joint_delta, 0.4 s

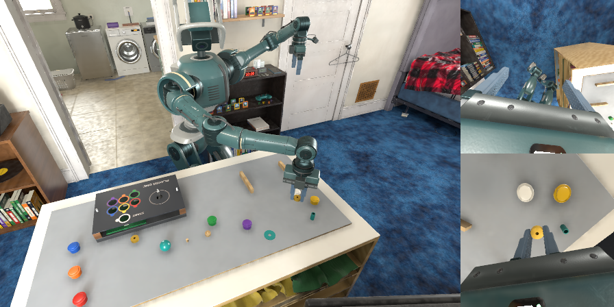R joints 84 26 -81 41 -98 89 -87, 632 -292 931, 0 0 -100, 98 20 0, 23. L joints 128 69 -97 106 112 -114 71, 371 348 1171, 0 -1 -100, 50 -86 0, 110. Torso joints 398. Base. Camera 764 -939 1573, -43 69 -58, 85 52 -2

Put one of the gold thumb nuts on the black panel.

R500502500504500500501477 L501500500501501500502500 B477467499
